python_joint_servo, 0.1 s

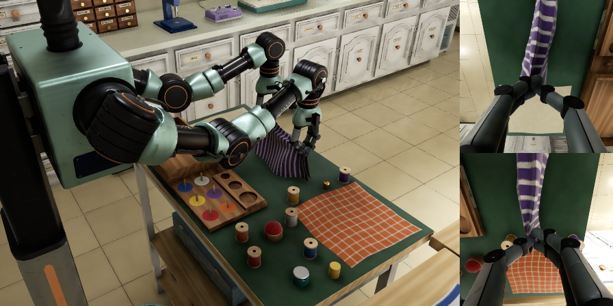R joints 51 -17 58 -11 -109 9, 634 -89 123, 1 0 -100, 100 0 1, 0, tips 0 -11 146, 12 1 147, -12 2 147. L joints 53 -16 58 -10 -111 8, 639 97 145, 0 0 -100, -100 2 0, 0, tips 0 3 144, 12 2 146, -12 -7 146. Torso joints 724. Base. Camera -103 -879 827, 43 71 -56, 85 -53 -2
right.servo_j([0.882, -0.294, 1.014, -0.197, -1.900, 0.160])
right.gripper.move(0.000)
right.move_thumb(0.000, -0.011, 0.146)
right.move_index(0.012, 0.001, 0.147)
right.move_middle(-0.012, 0.002, 0.147)
left.servo_j([0.927, -0.276, 1.009, -0.177, -1.945, 0.135])
left.gripper.move(0.000)
left.move_thumb(0.000, 0.003, 0.144)
left.move_index(0.012, 0.002, 0.146)
left.move_middle(-0.012, -0.007, 0.146)
torso.move(0.724)
base.move(0.000, 0.000, 0.000)

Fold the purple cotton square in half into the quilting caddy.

right.servo_j([0.897, -0.296, 1.026, -0.197, -1.927, 0.159])
right.move_thumb(0.000, 0.017, 0.131)
right.move_index(0.012, -0.018, 0.136)
right.move_middle(-0.012, -0.018, 0.136)
left.servo_j([0.939, -0.278, 1.015, -0.176, -1.964, 0.135])
left.move_thumb(0.000, -0.018, 0.131)
left.move_index(0.012, 0.018, 0.136)
left.move_middle(-0.012, 0.011, 0.137)
